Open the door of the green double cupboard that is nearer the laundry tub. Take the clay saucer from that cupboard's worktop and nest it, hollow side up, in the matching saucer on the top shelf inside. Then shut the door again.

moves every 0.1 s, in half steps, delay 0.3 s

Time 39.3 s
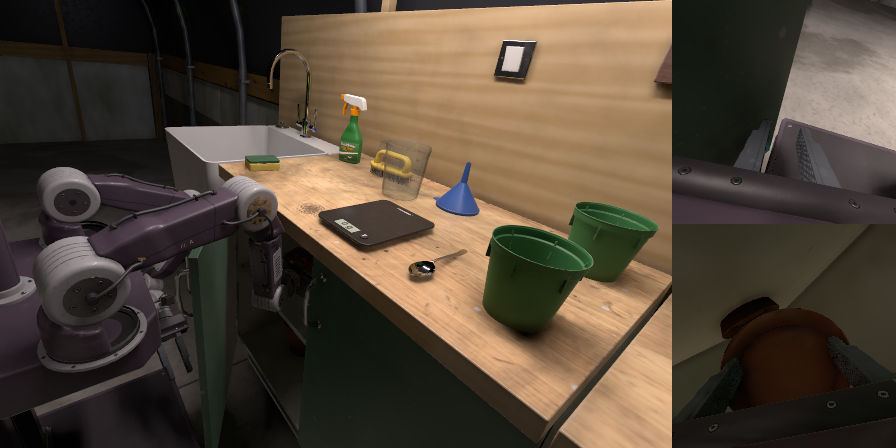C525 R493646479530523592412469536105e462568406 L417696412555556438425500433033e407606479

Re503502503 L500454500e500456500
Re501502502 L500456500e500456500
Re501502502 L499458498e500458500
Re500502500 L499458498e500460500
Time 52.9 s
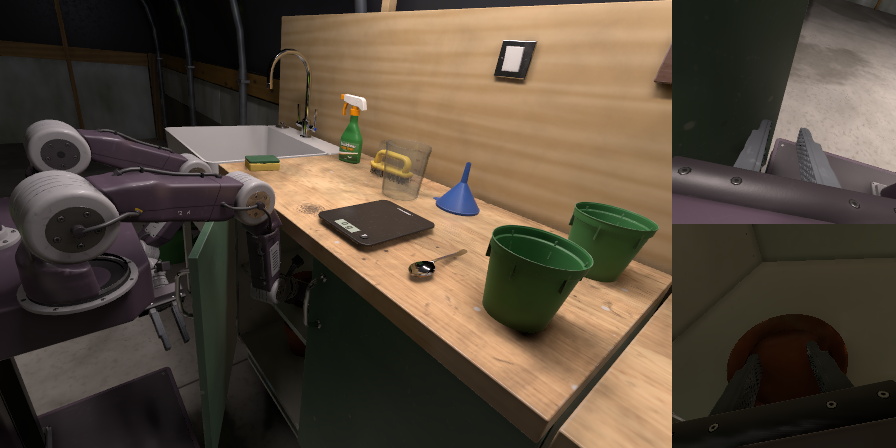C525 R492662475533549581593500462055e460567410 L417671412555556438425500434033e407581479

R475502443510496497500
R480516449
R486528462504496499500
R493536480500496500500
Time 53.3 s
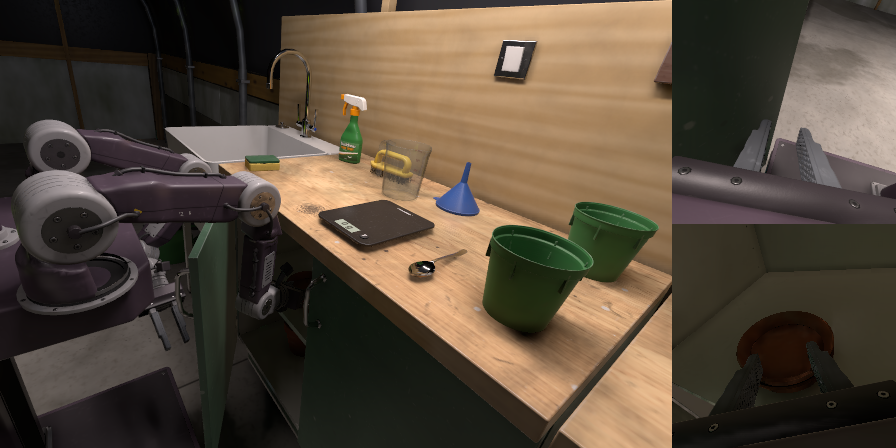C525 R488659464534542584593500462055e463566407 L417671412555556438425500433033e407581479

R496536493
R500528500498500501500
R500520503
hold
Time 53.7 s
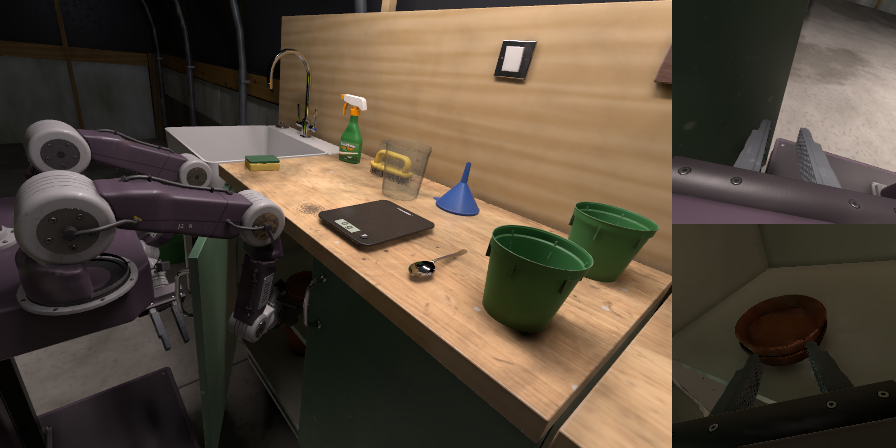C525 R486665458532541585594500465055e466573402 L417671412555556438425500433033e407581479

R499502498
hold
hold
R501498504
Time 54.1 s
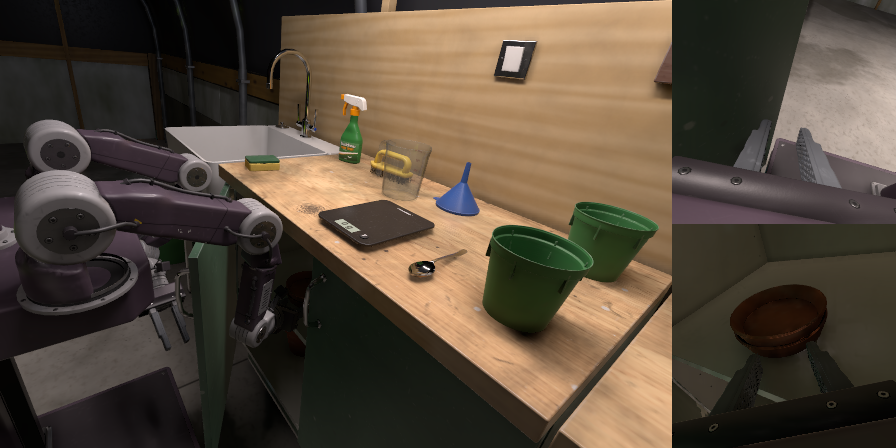C525 R486669458532541585594500465055e465578401 L417671412555556438425500433033e407580479

R503498510
R506498516
R508498522
R512498527
R517498530500502500500
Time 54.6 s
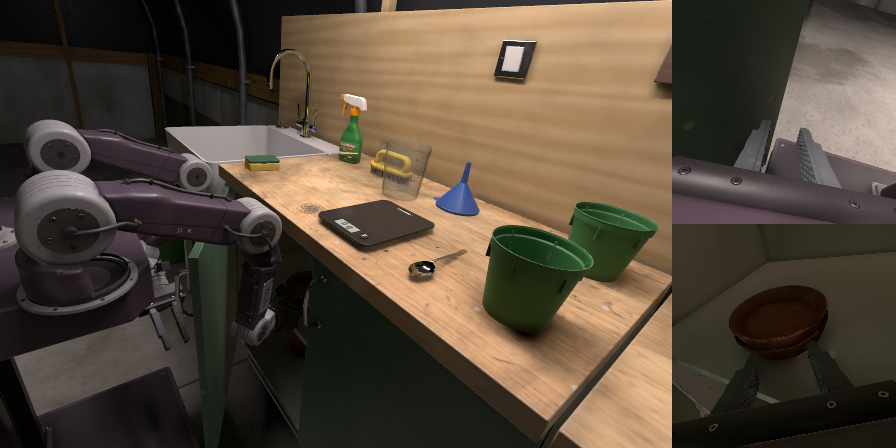C525 R486669460532541585594500465055e465578402 L417671412555556438425500433033e407581479

R527496538
R532496547500504500500
R533496548
R533496548497504500500
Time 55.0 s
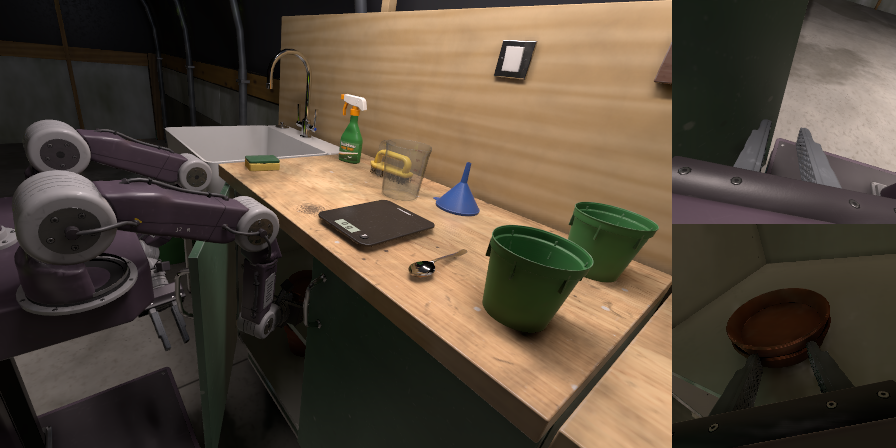C525 R489669465533541585593500464055e463578403 L417671412555556438425500433033e407580479

R534496550
R534496550498504501500
R533496548494506502500
R531494549493508504500
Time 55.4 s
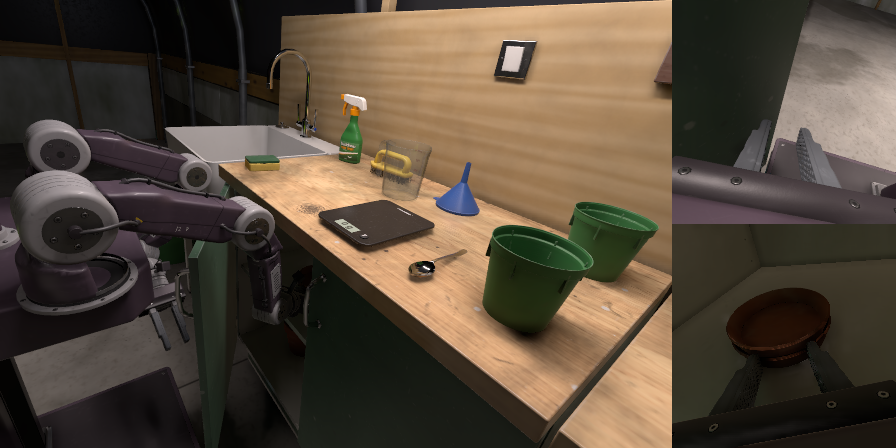C525 R496669476534542584593500462055e461579406 L417671412555556438425500433033e407580479

R529494546491508505500
R525496542488510505500
R518496534488510505500
R513496528491508505500
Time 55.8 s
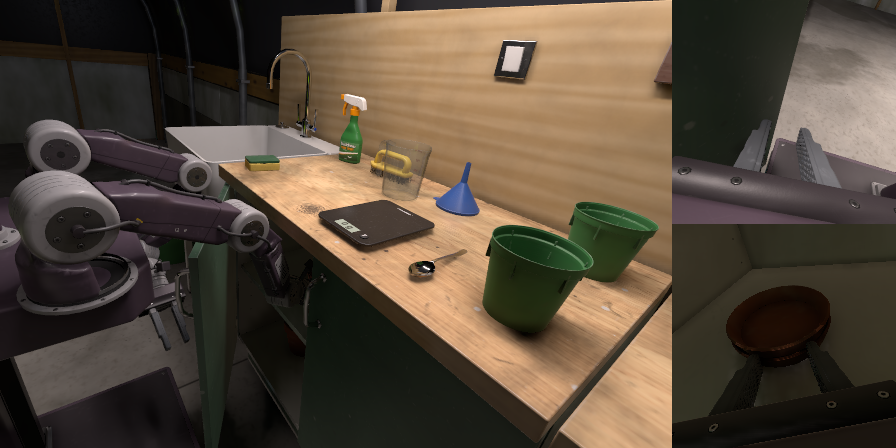C525 R503669487537546581591500459055e457582408 L417671412555556438425500433033e407580479

R509496516494506502500
R505496509496504501500
hold
hold
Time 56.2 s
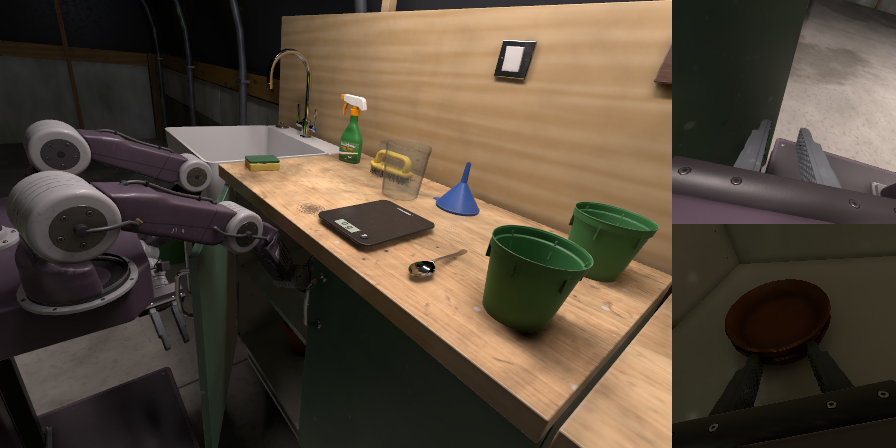C525 R507669493539554574589500453055e454584410 L417671412555556438425500433033e407580479

R499498496503500497500
R497498490506498498500
R490500479507494496500
R484500472509492495500
